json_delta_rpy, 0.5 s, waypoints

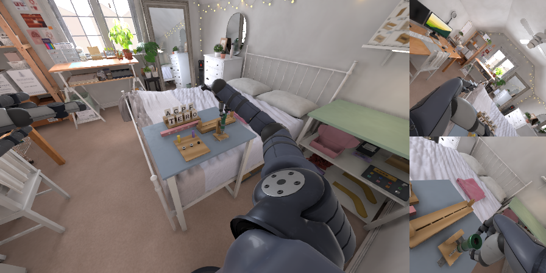R 516 -648 171, 0 1 -100, 12 -99 -1, 18, tips 14 24 124, 15 69 125, 6 45 63, -10 43 56, -22 42 51. L 421 -32 490, 48 -87 -11, -88 -48 3, 96, tips 15 12 123, 21 -106 124, 4 -106 125, -13 -107 122, -28 -104 102. Camera 109 -61 585, 54 -56 -63, -72 -69 0

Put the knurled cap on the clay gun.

{"right": {"position": {"x": 0.2, "y": -0.2, "z": 0.1}, "rotation": {"roll": -0.2, "pitch": 0.1, "yaw": -30.3}, "grip": 0.03, "thumb": {"thumb_x": 2.0, "thumb_y": 12.3, "thumb_z": -2.7}, "index": {"index_x": 2.2, "index_y": -11.9, "index_z": -3.0}, "middle": {"middle_x": 0.0, "middle_y": 0.0, "middle_z": -0.1}, "ring": {"ring_x": -0.2, "ring_y": 0.3, "ring_z": -0.1}, "little": {"little_x": 0.8, "little_y": -1.0, "little_z": 0.5}}, "left": {"position": {"x": 0.0, "y": -0.4, "z": 0.0}}}
